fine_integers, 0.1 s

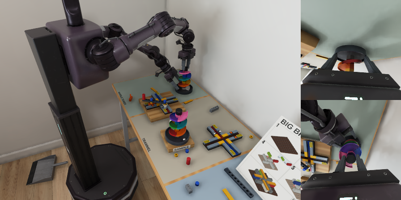R 643 -175 174, 0 0 -100, 100 -1 0, 31. L 625 -143 36, 32 -56 -76, 87 50 0, 85. Base. Camera -289 -963 797, 50 63 -59, 77 -64 -2
64321,-17464,17401,22297,22111,-73,3094,62488,-14307,3555,12480,21542,-4611,8497,0,0,0

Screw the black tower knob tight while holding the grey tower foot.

64353,-17463,17285,23030,21361,-81,2067,62451,-14244,2762,12525,21641,-4495,8500,-8,-5,-1
